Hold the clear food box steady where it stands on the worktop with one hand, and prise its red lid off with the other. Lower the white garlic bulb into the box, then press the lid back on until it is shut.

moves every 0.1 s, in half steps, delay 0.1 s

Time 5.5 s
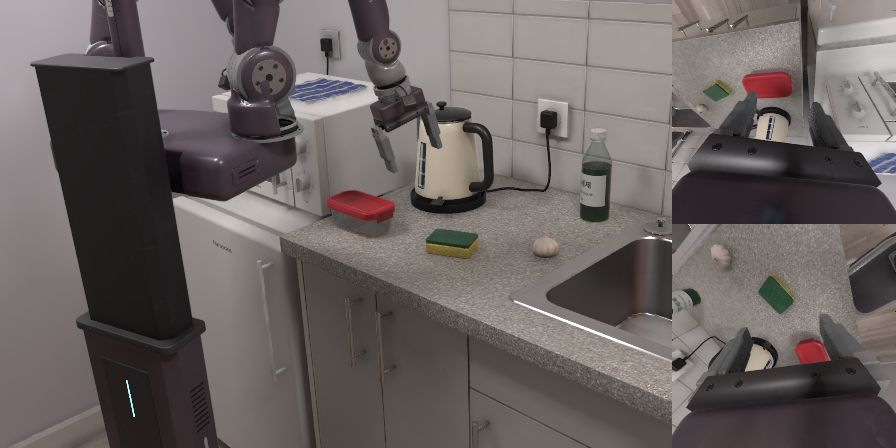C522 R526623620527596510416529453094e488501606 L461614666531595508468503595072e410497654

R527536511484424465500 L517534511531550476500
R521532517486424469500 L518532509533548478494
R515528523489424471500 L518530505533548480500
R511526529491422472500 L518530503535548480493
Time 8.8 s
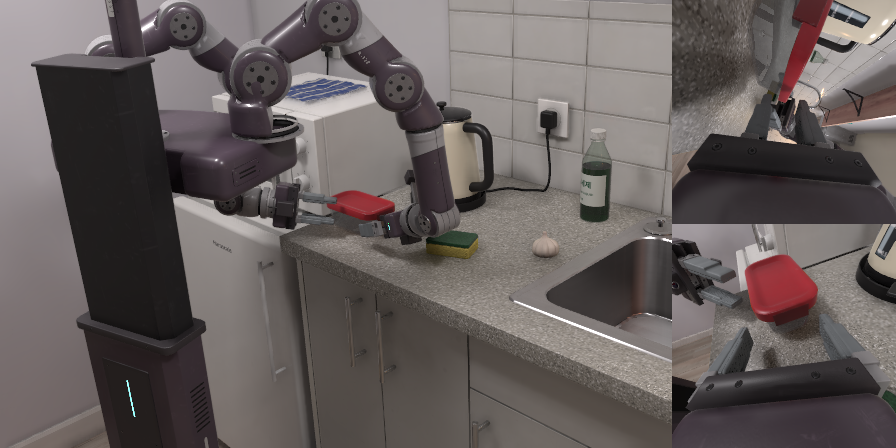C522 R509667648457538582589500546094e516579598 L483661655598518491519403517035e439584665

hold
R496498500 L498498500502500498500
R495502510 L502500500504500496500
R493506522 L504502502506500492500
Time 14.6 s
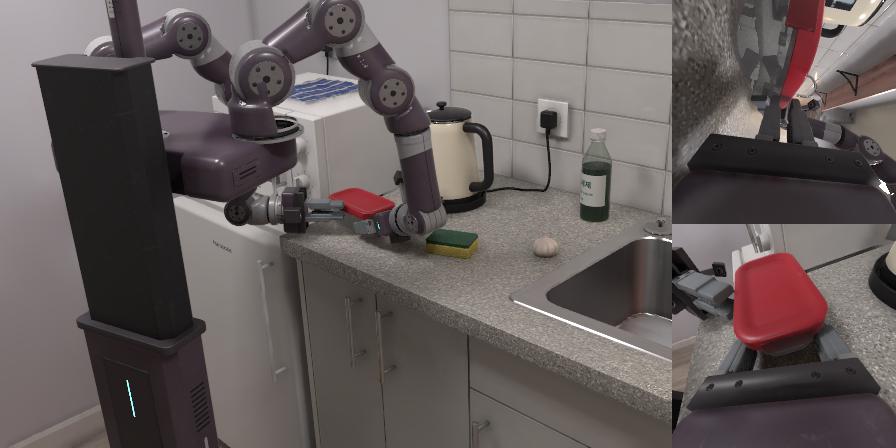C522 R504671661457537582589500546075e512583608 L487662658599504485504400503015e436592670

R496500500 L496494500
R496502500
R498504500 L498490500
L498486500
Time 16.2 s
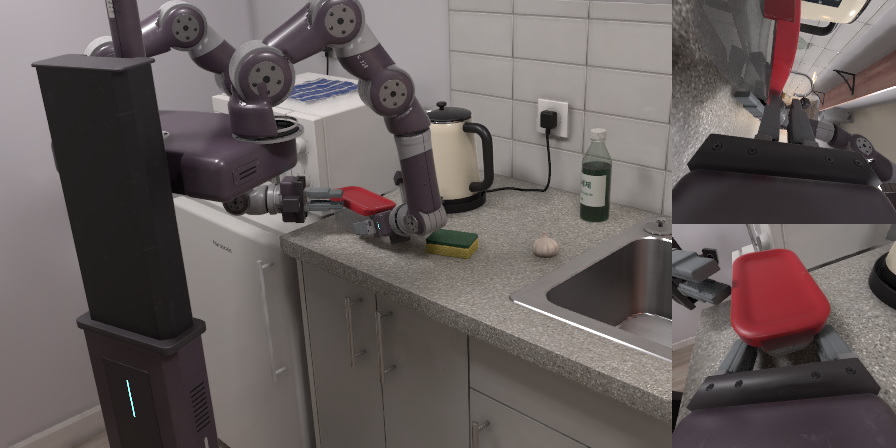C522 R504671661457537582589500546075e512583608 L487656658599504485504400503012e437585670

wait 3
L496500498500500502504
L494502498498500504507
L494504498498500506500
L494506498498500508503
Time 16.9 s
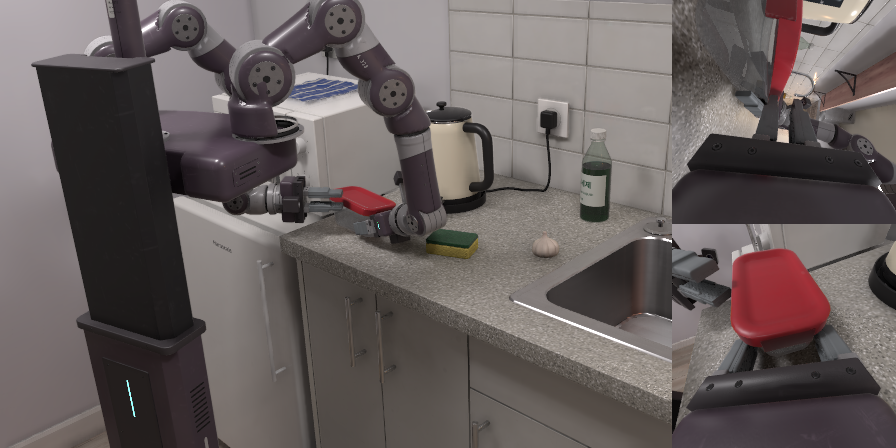C522 R504671661457537582589500546075e512583608 L487656657599505485506400504019e437585670

L496508498498500508500
L496510498496500508500
L498508500496502506500
L498506500498502506500
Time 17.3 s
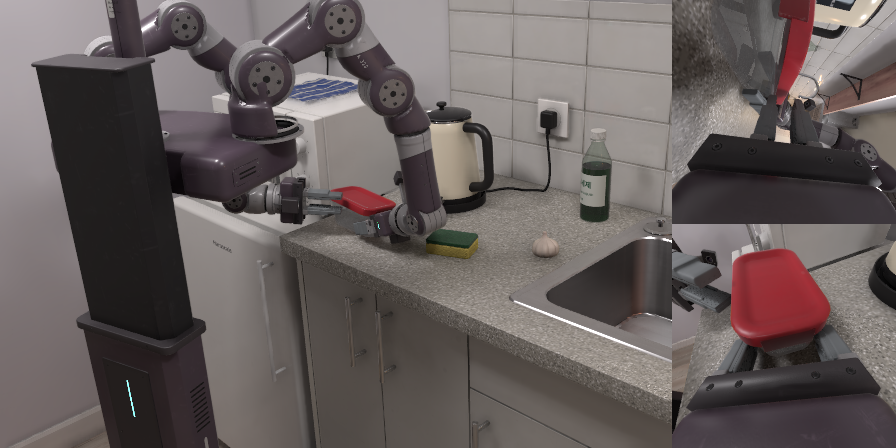C522 R504671661457537582589500546075e512583608 L486658657598510485511401506022e437584670

L498504500500500504500
hold
hold
hold
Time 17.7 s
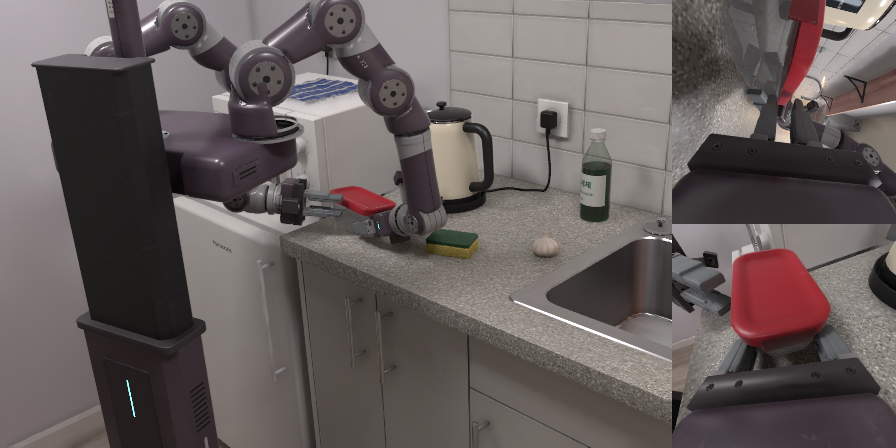C522 R504671661457537582589500546075e512583608 L486659657598513484514401507022e438583670

hold
L496496500500500500503
L496494500
L498494500
L500496502
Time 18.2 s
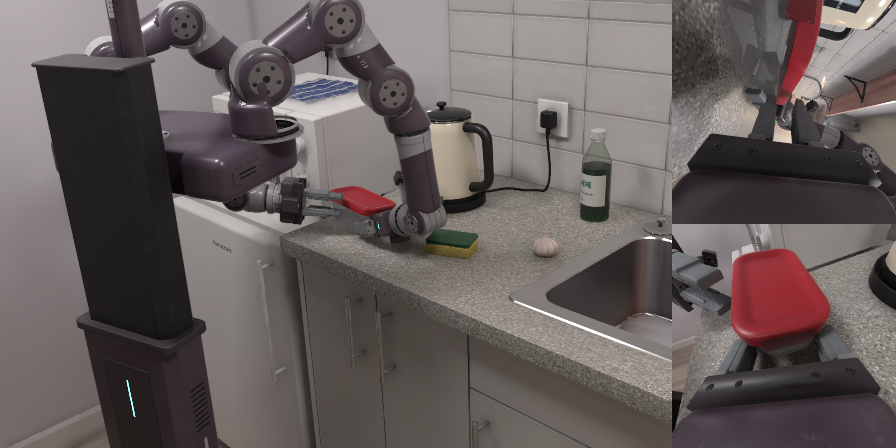C522 R504671661457537582589500546075e512583608 L486659657598513484514401507025e438583670

L502498502
L502498504
L502498504
L504498504
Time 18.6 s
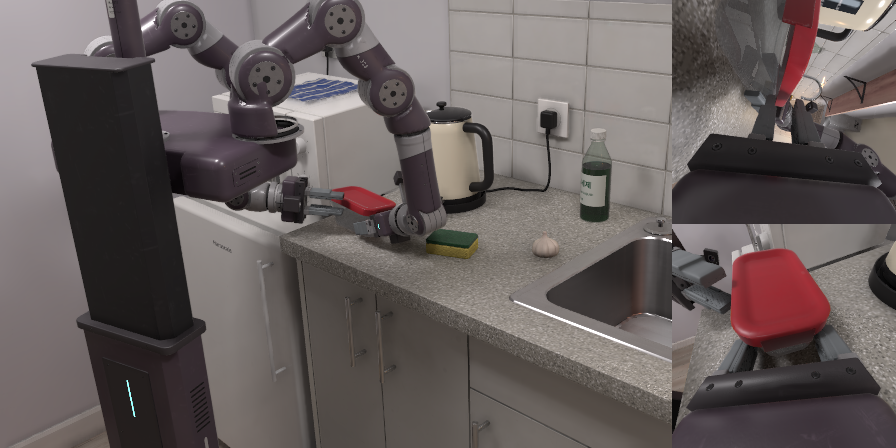C522 R504671661457537582589500546075e512583608 L487658658598513484514401507025e438583670

L504498502
L502498504
L502498504
L496498500
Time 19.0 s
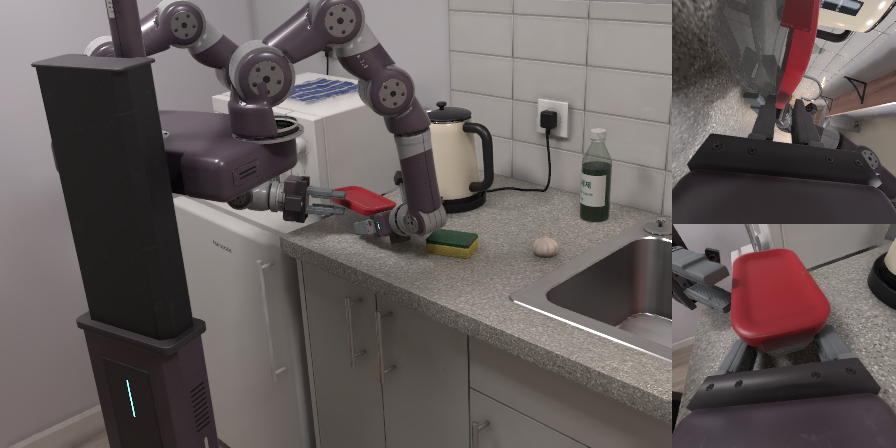C522 R504671661458537583589500545075e512583608 L488658658598513484515401507025e438582671

R496498498 L496498498
hold
hold
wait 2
L498500500500500500487
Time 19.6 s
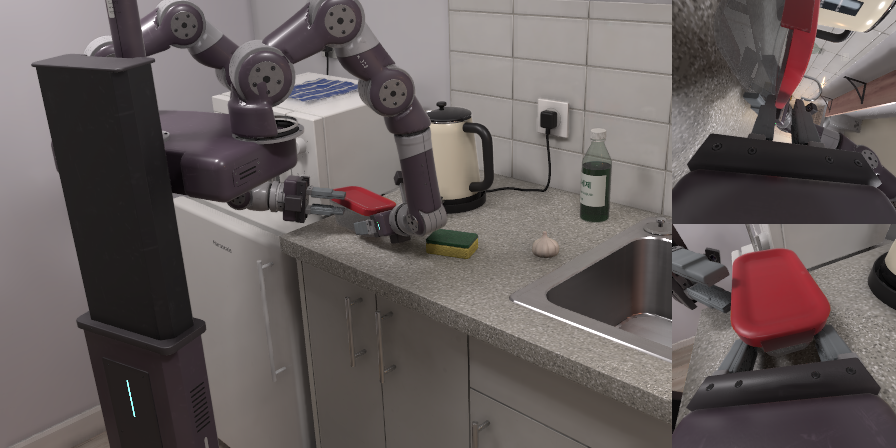C522 R504671661457537582589500546075e512583608 L488658658598513484515401507025e438582671

hold
L498500500
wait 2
L496496500500500498496
L496494500502500496500
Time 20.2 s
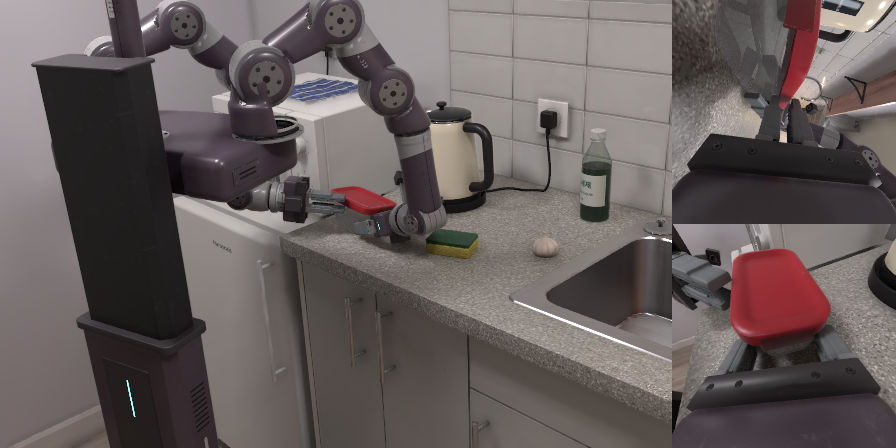C522 R504671661457537582589500546075e512583608 L488659658598513484514401507015e438583671

L496492500502500494500
L496490498502500492500
L496488498503500490500
R498498500 L496486496505498490500
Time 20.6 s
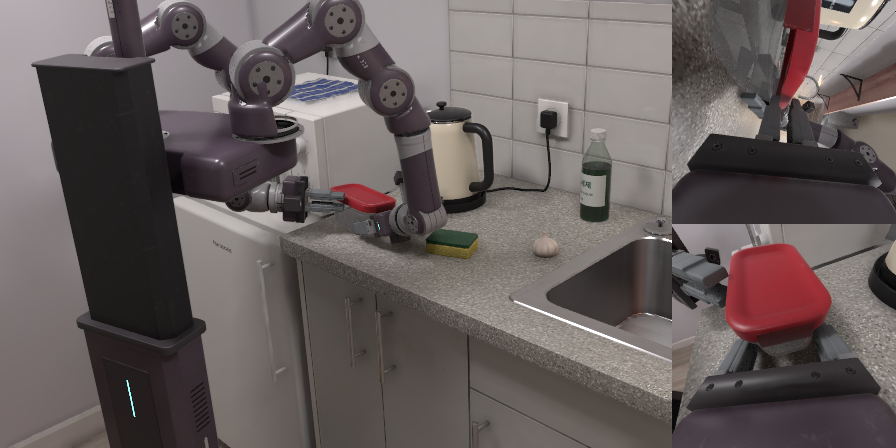C522 R504671661457537582589500546075e512583608 L487657658598509484510401505015e437583671

L496488496502498492500
L496490498502500494500
L496494498
hold
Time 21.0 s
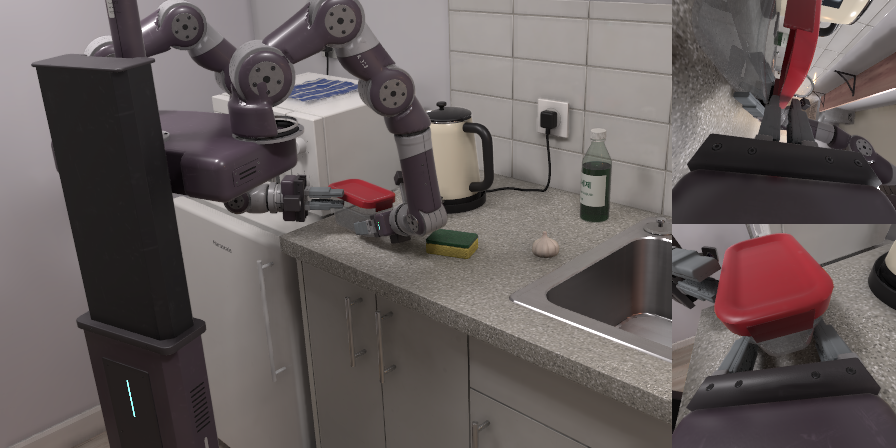C522 R504671661457537582589500546075e512583608 L487655658599505485505400503015e437584670

L496498500500500498500
hold
hold
hold
R498498500500500500518 L496496502502500498500
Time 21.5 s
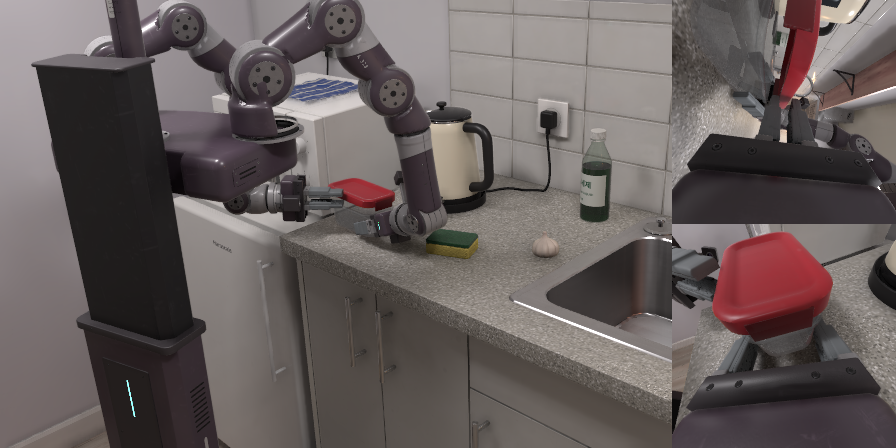C522 R504671661457537582589500546075e512583608 L487655658599504485504400503015e437585670

R498498498 L494492504
R503494488 L488488509502498496500
R509490476 L481486513504498494500
R518482461 L475488517504498494500
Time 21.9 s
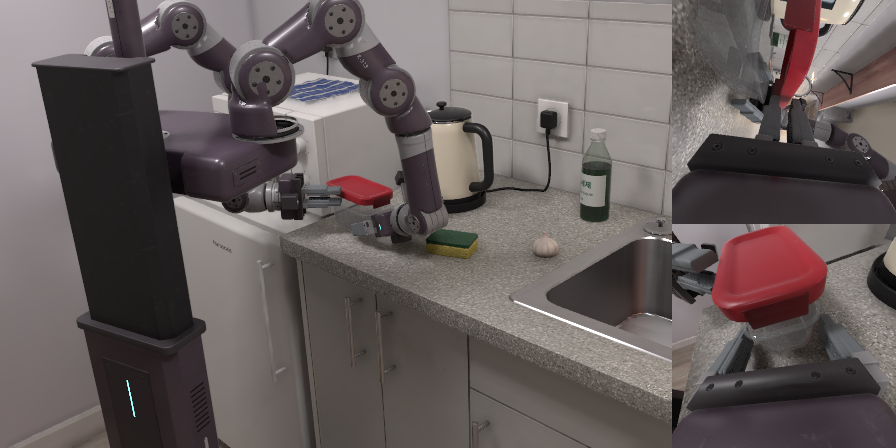C522 R505671659457537582589500546093e512583607 L486654659599502486503400502015e436584671

R523476449 L465492520502500496500
R520462453 L455496524
R520446463500502500500 L446498529
R533430474496512498500 L442498531
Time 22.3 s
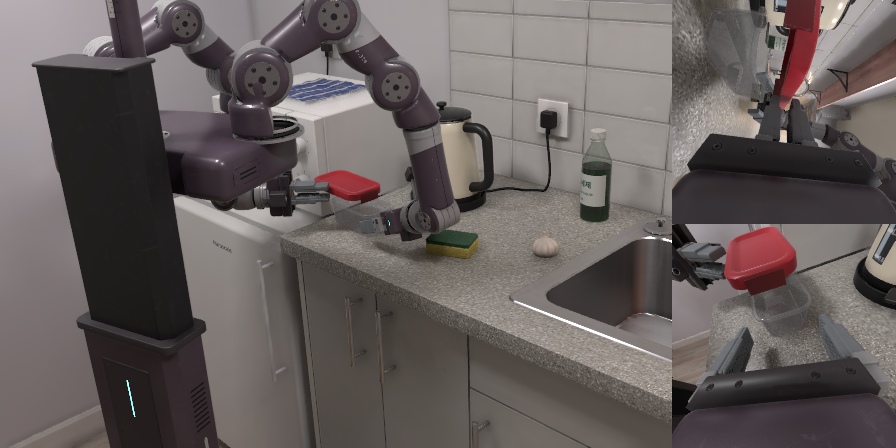C522 R510665650458537583589500545093e514579600 L478652664599501486501400500015e432584678

R557418475490524495500 L440500531
R588420470484538495500 L440500531
R610432462478550497495 L440500531
R621448452474558499500 L442500531502500500500
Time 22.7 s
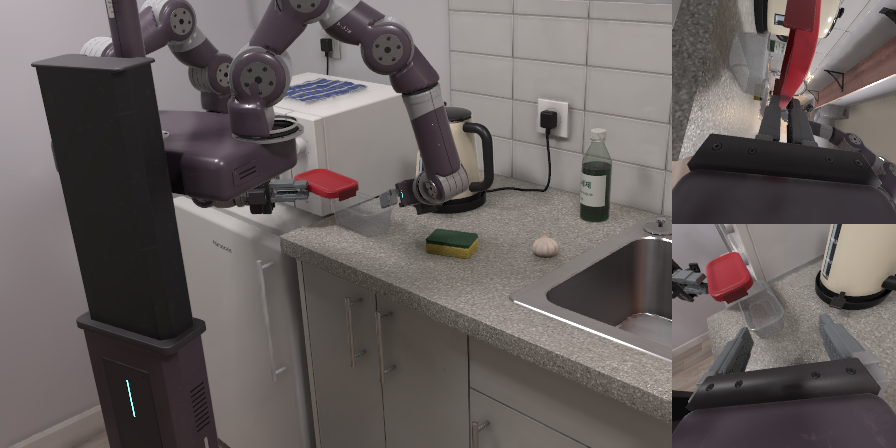C522 R524649644477546586597501526093e512561594 L466652670599500486500400501015e421586689

R623460446472564501495 L442500531
R617474444472566503500 L442500531
R611486440472566507497 L444500529
R603498437474566509500 L451498526
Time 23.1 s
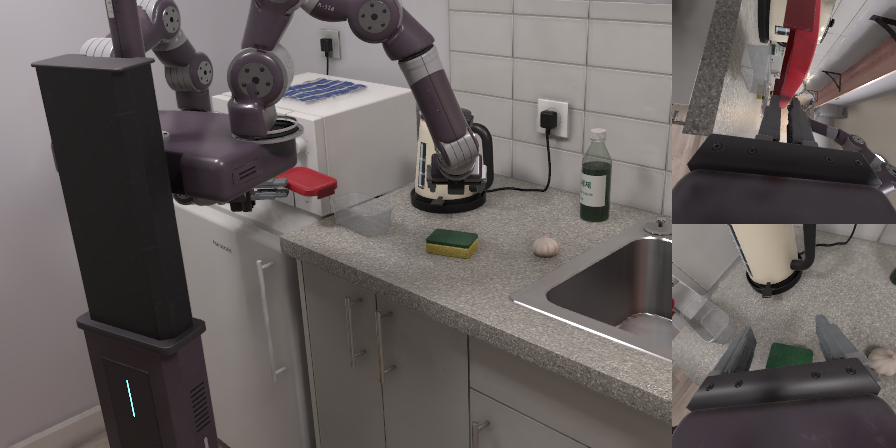C522 R550642632514562577598503479081e508547590 L455652677599500486500400500015e405586699

R600508433473568511500 L457498524
R596522433475570511500 L465500518
R587536436477566511500 L473500515
R575548444482556509500 L481500511
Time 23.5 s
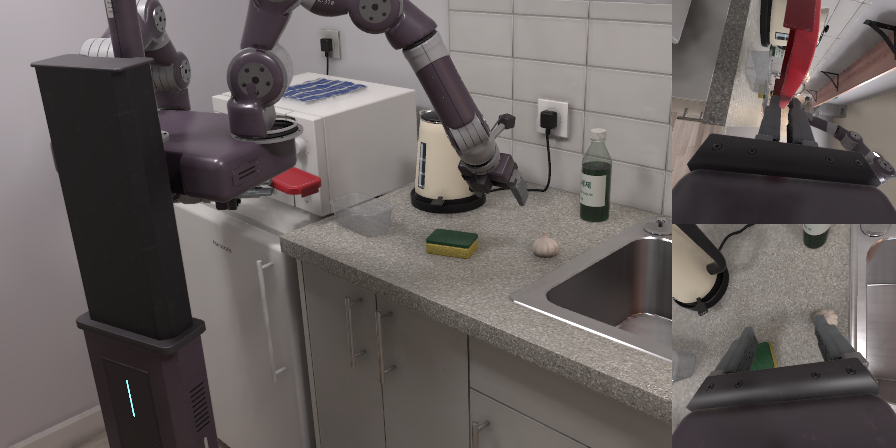C522 R571645619540576551576503436081e509543591 L446652681599500486500400500015e393586705

R560552457486544507500 L488500507
R539544474492528504500 L494498502
R523532485494516500500
R508516494
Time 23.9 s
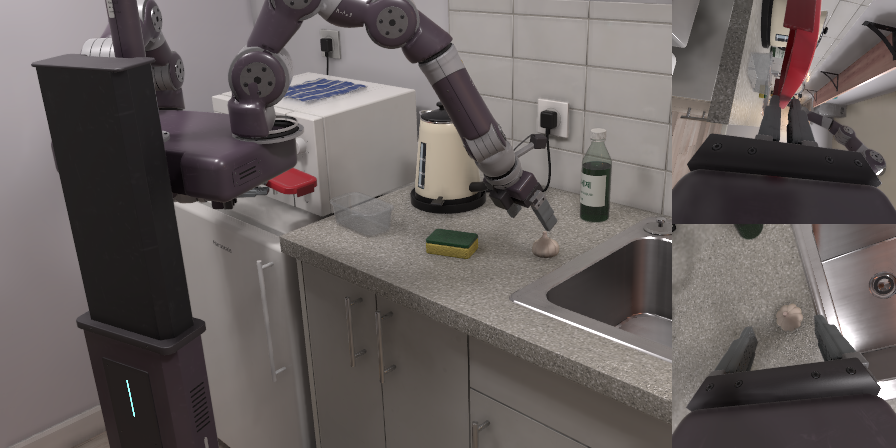C522 R582655611547582533556501417081e515550592 L445652682599500486500400500015e389586706

hold
hold
R498496500
R500500500
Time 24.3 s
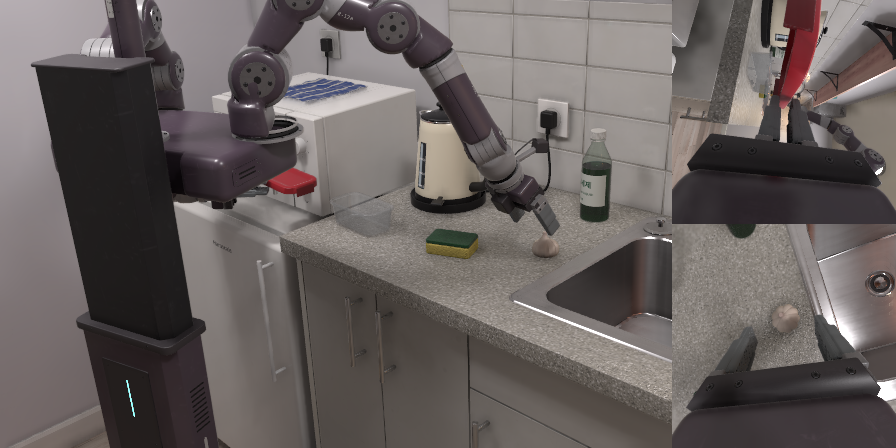C522 R583657611548582531555500416081e515553593 L444652682599500486500400500015e389585706

R506510502
R514520505
R520532507
R526542509
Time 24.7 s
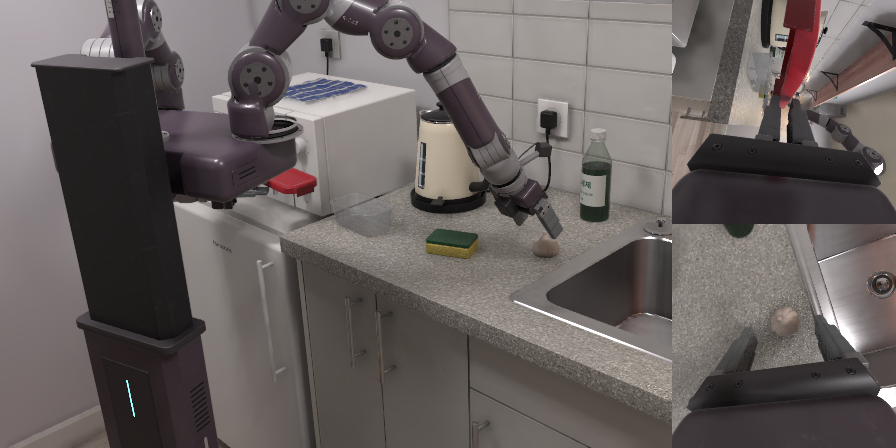C522 R585660612548582531555500416081e517555593 L444652682599500486500400500015e389585706

R523544511500500500500
R519542511 L498498500500500500500
R513534511
R510526508
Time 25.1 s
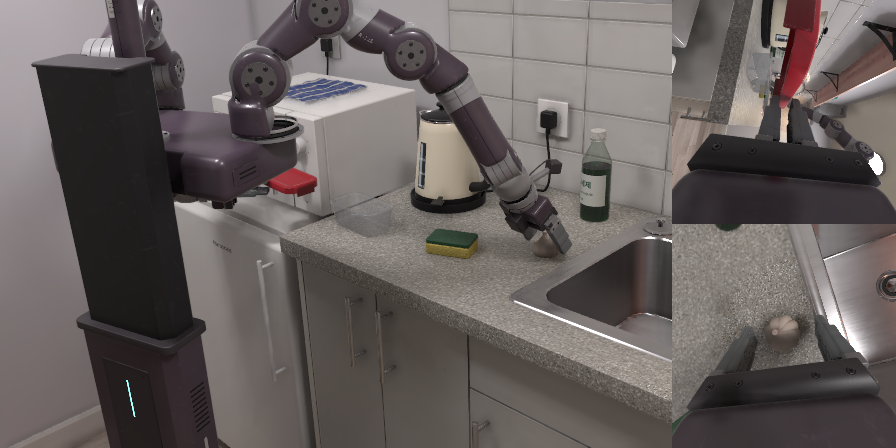C522 R591670614548582531555500416081e522565595 L445652683599500486500400500015e389585706

R506512504
R500502500
hold
R498496498500500500460
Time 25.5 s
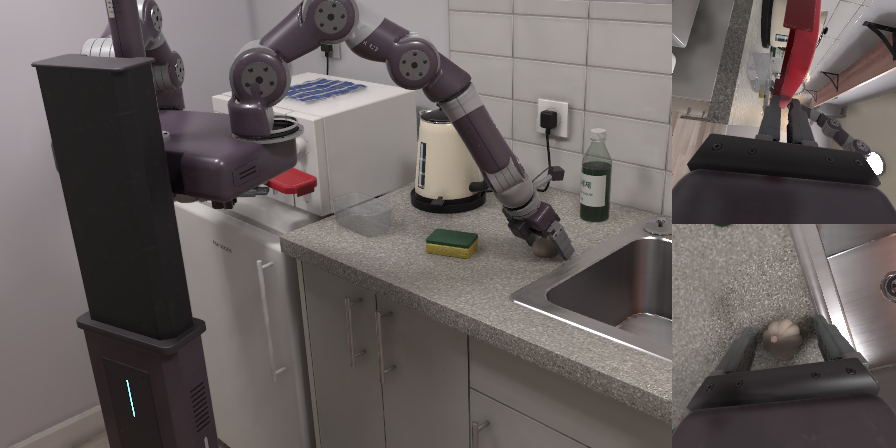C522 R592672615548582531555500416081e523569595 L445652683599500486500400500015e389585706

R498496500500500500460
R498498500500500500460
R498498500500500500484
hold
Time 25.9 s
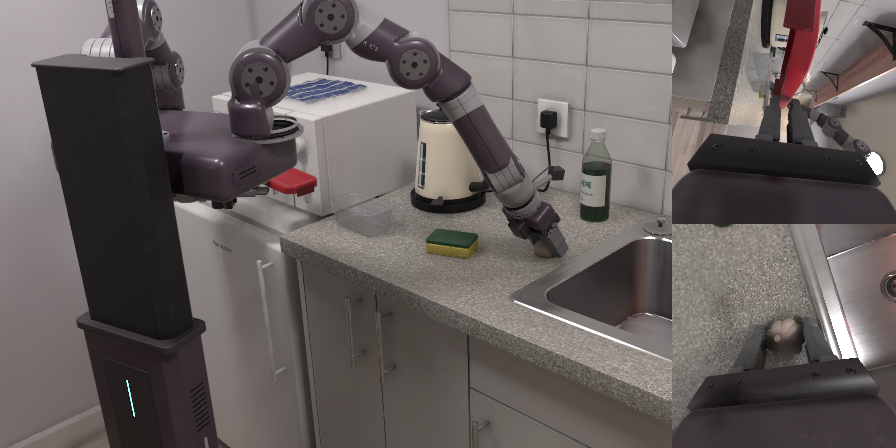C522 R592672615548582531555500416050e523569595 L445652683599500486500400500015e389585706

hold
R496486500
R496472500
R496448500
R492430504
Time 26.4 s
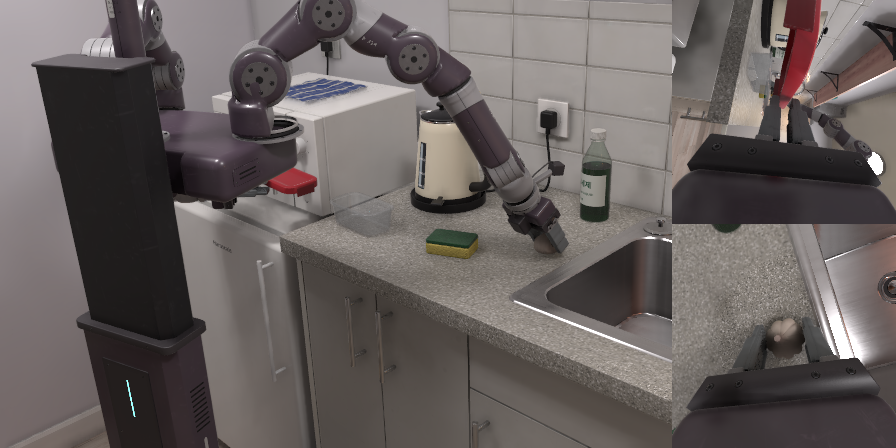C522 R592669615548582531554500416050e523566595 L445652683599500486500400500015e389585706

R479420511
R461422522500498504500
R432446541500498508500
R405474555501498510500
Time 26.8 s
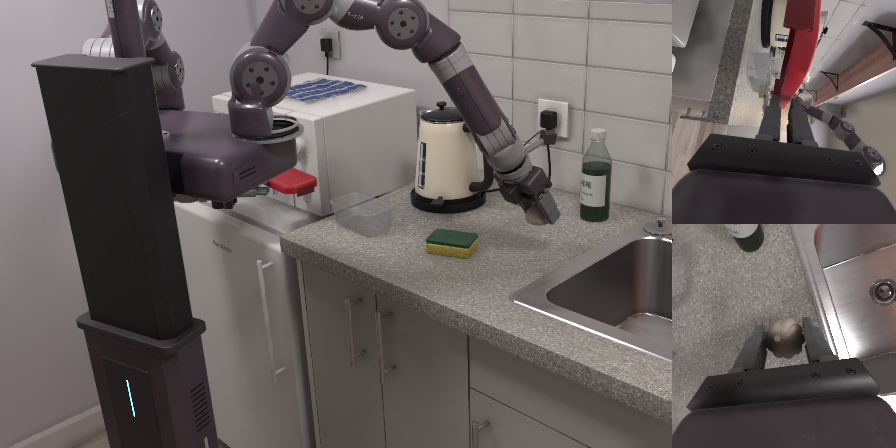C522 R587653618547583531555500416050e519552597 L445652682599500486500400500015e389585706

R391490565501496510500
R384494568501496512500
R382496568499496514500
R382498568499496514500
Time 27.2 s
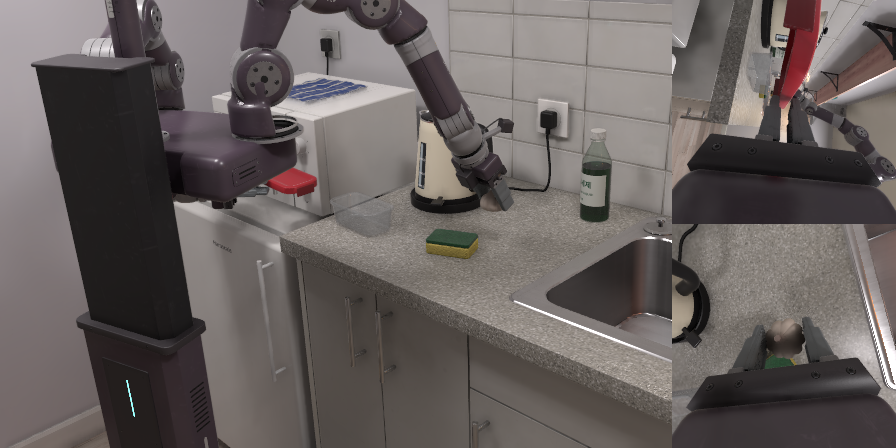C522 R564651631540586532556504417050e507543604 L445652683599500486500400500015e389585706

R384498566501496512500
R384496566501496512500
R384496566501496512500
R386496566501496514500
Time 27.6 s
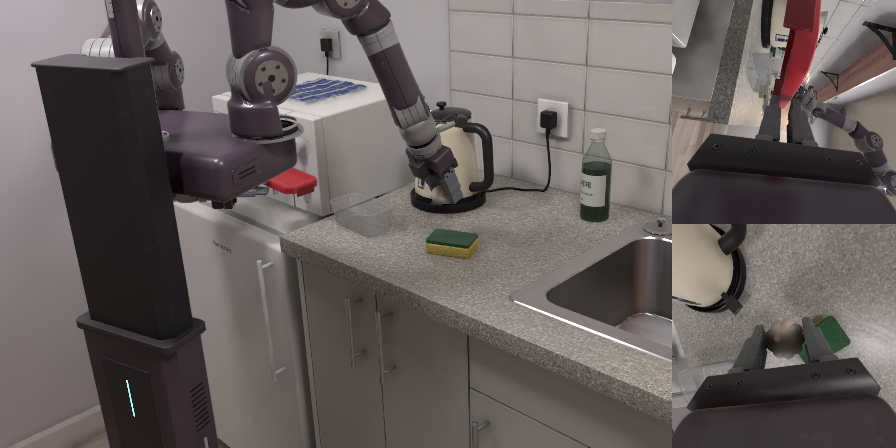C522 R541651645532589532557508418050e493539611 L444652683599500486500400500015e389585706

R386496566501496514500
R386496566501496512500
R389496562501496512500
R395498559501496512500
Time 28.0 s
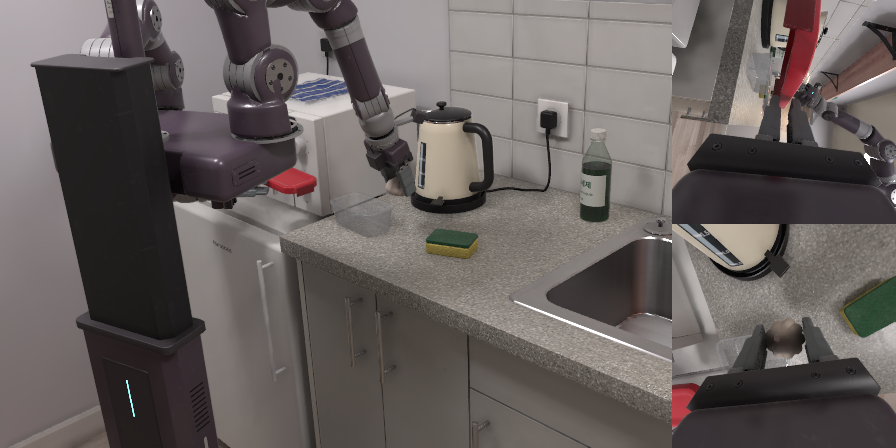C522 R518650660525591533558513420050e481536616 L444652683599500486500400500015e389585706

R408510543499496512500e476496537
R428520530
R459518524502498504500
R475522511
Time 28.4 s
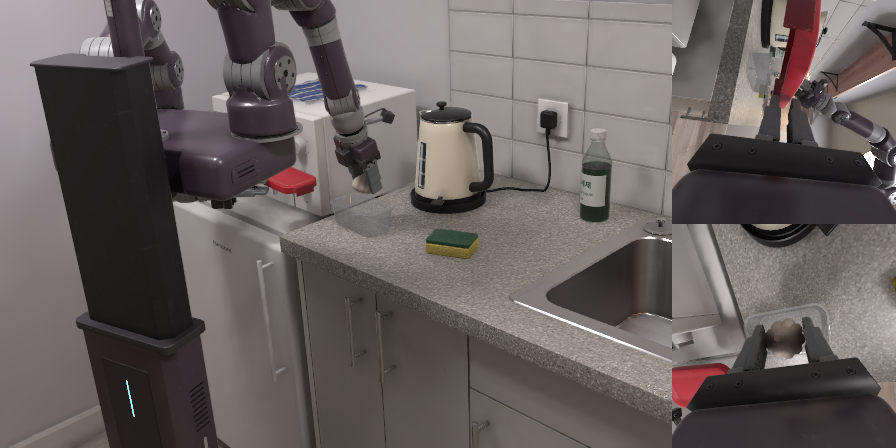C522 R501652669518593533559516421050e475536622 L444652683599500486500400500015e389585706

hold
R496502498
hold
hold
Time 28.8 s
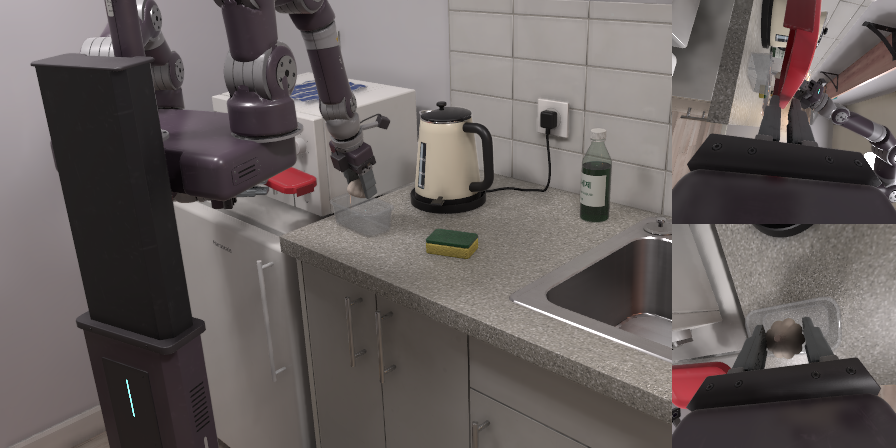C522 R499654670517593533559517421050e475538625 L444652683599500486500400500015e389585706

hold
hold
hold
R500500498
R502500498
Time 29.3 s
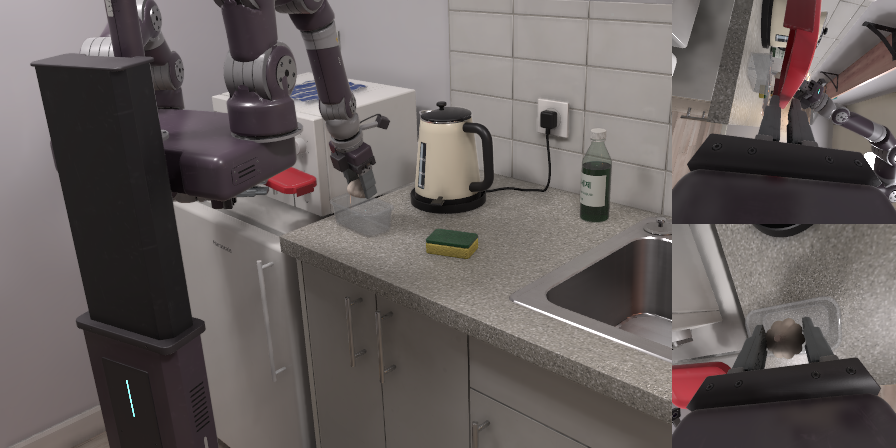C522 R499654670517593533559517421050e475538625 L444652683599500486500400500015e389585706

hold
hold
hold
R500508498e506504508
R500520498e513512519
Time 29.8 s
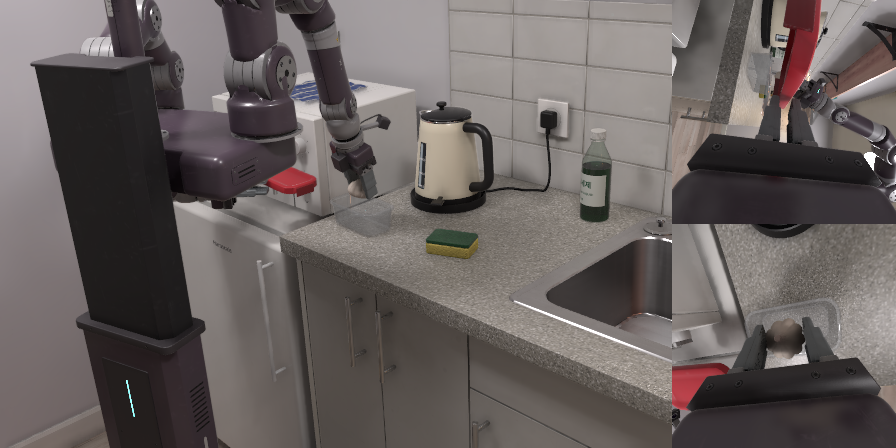C522 R499654670518593533559517421050e475538625 L444652683599500486500400500015e389585706

R500534498e517522527
R502542500e520530531
R502546500e522536533
R500544496e519536529
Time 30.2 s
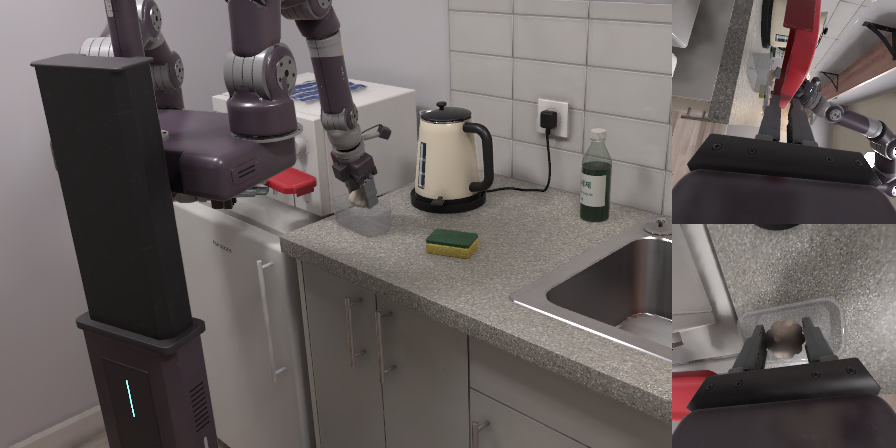C522 R500661670517593533559517421050e478542631 L444652683599500486500400500015e389585706

R498534496
R498524496
R498516498e511516519
R498514498500500502500
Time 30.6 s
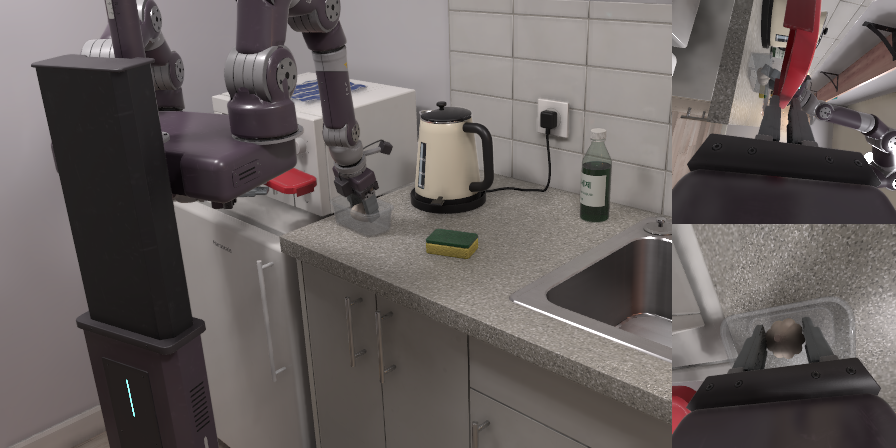C522 R500669670518593533559517421050e481549635 L444652683599500486500400500015e389585706

hold
R500502498500500500500
hold
hold
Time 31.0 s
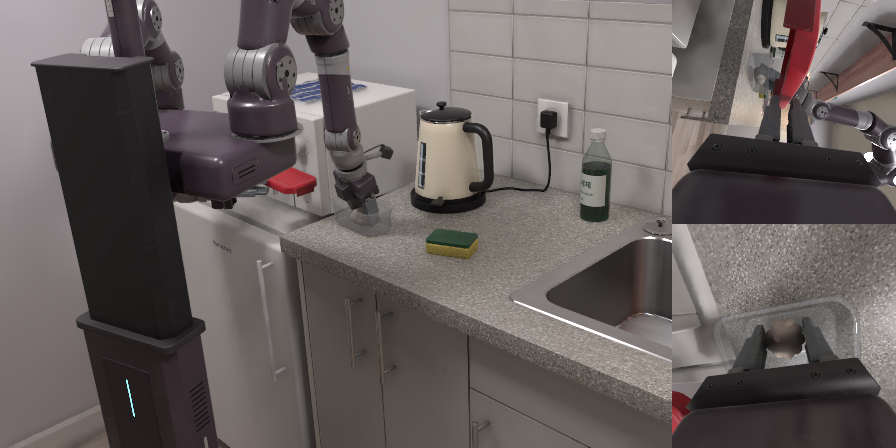C522 R500671670517593533559517421050e482550637 L444652683599500486500400500015e389585706

hold
hold
R498500498
R498504498
R500508498
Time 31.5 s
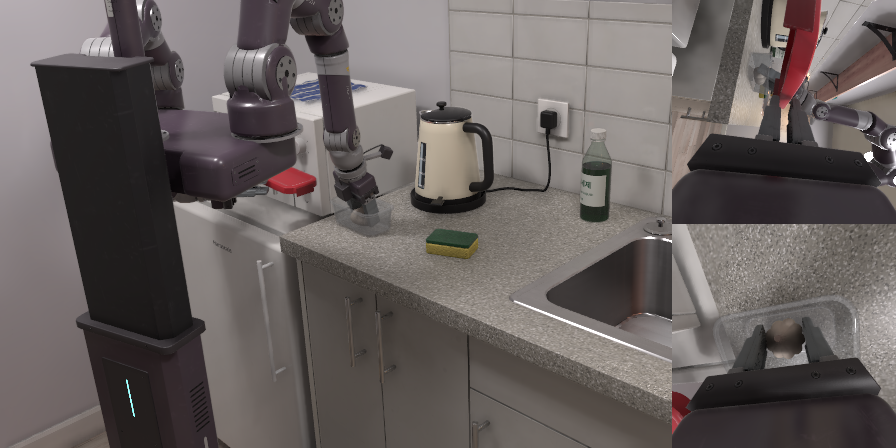C522 R500671670517593533559517421050e482550637 L444652683599500486500400500015e389585706

R500498498
hold
hold
hold
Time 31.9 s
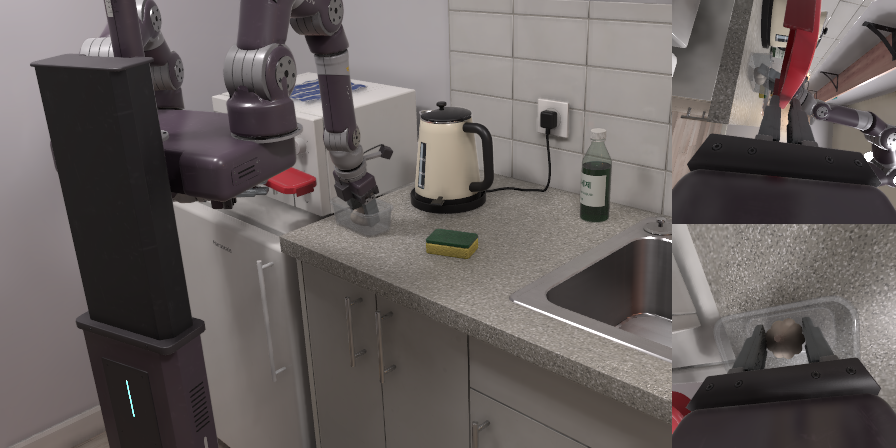C522 R500671670517593533559517421050e482550637 L444652683599500486500400500015e389585706

hold
hold
R498498498500500500518
hold
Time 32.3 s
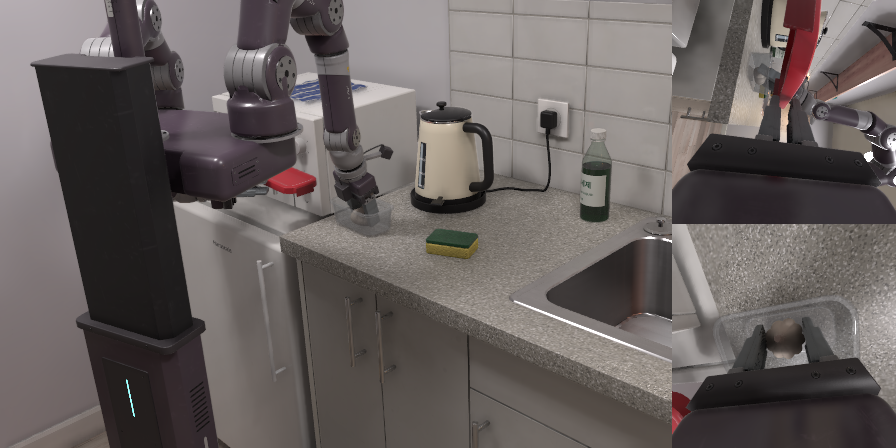C522 R500671670517593533559517421050e482550637 L444652683599500486500400500015e389585706

hold
hold
R500492498
R500480498
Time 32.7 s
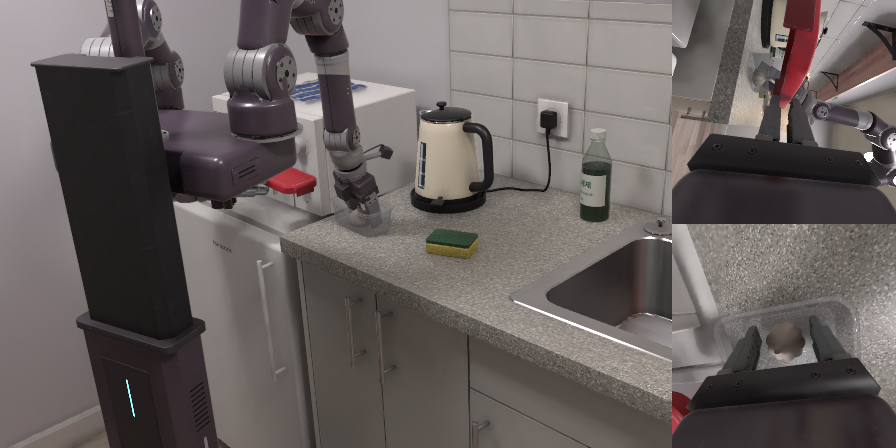C522 R500671670517593533559517421068e482550637 L444652683599500486500400500015e389585706

R500462498
R500440498
R494428502502500500482
R484424509504500500500
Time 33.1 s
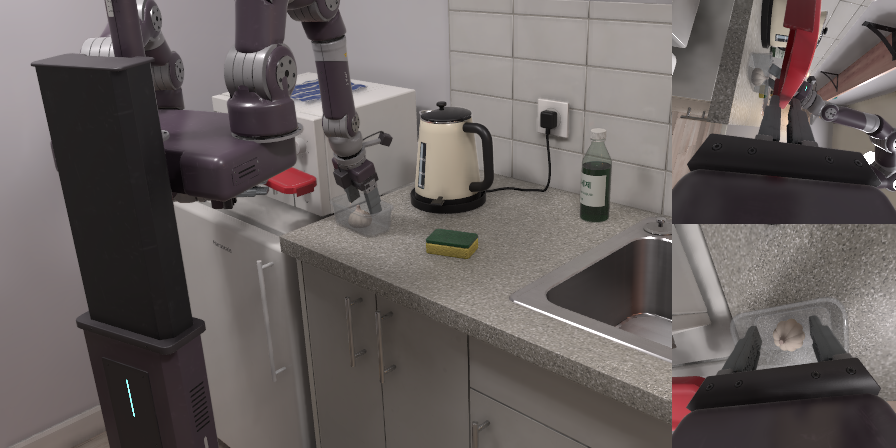C522 R500662670517593533559517421065e481543635 L444652683599500486500400500015e389585706

R469430518506502498462 L502498498
R455438526508502498500 L504500496502500498500
R455452526508502500480 L510502495504500496500
R467466520506500500500e478474503 L516502493504500494500
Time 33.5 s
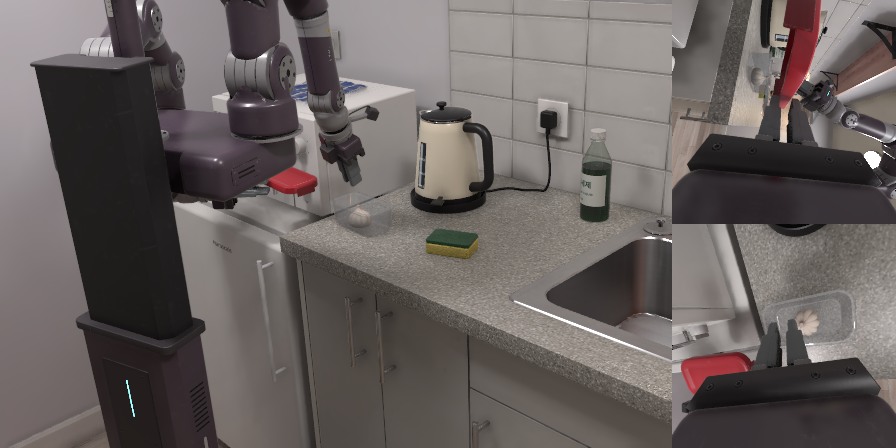C522 R493648674518591537558521421000e474531630 L445652682599499486499400499015e389586705

R479480511504500500500 L516502493504500494500
L514502493504500494500
L508502494
hold
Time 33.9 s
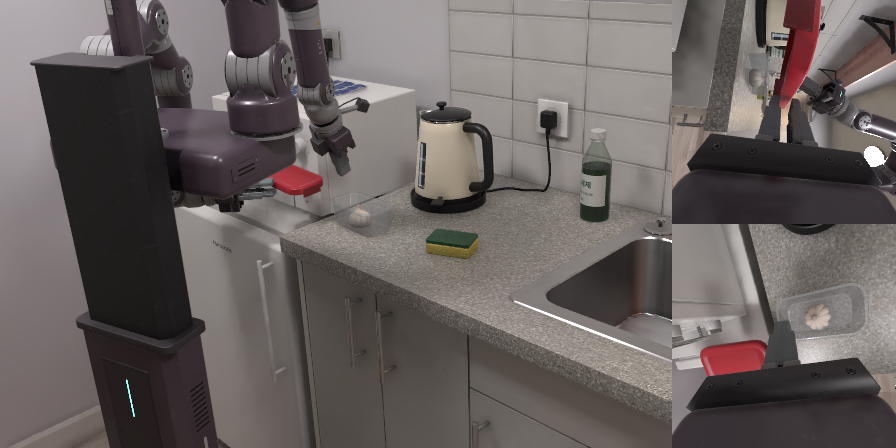C522 R489645676519590539558522422000e470528631 L448653681599495486495400497015e394588704

hold
hold
hold
hold
hold
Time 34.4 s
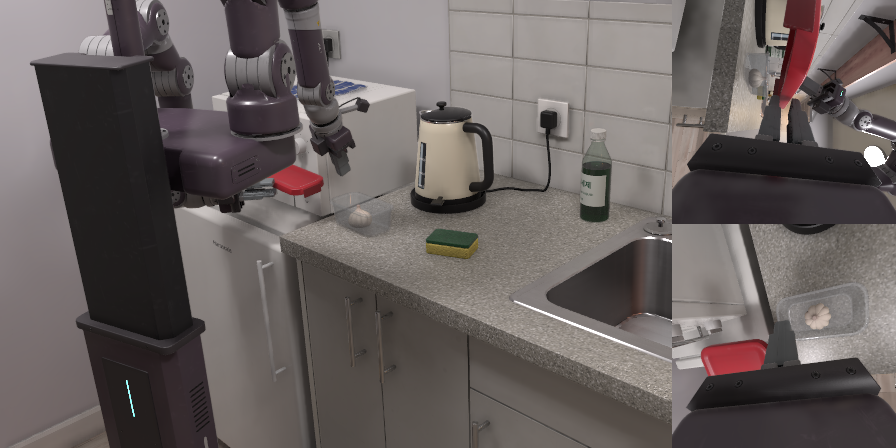C522 R489645676518590539558522422000e470528631 L448653681599495486495400497015e394589703

L502498498
hold
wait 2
L510500491
L523500483
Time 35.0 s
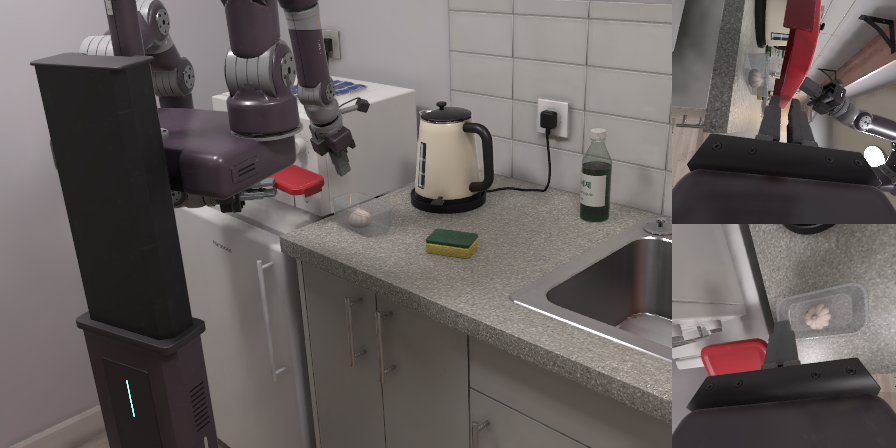C522 R489645676518590539558523422000e470528631 L449653681599495486495400497015e394589703

L543500472500500498500
L564500461
L583502450
L591502445
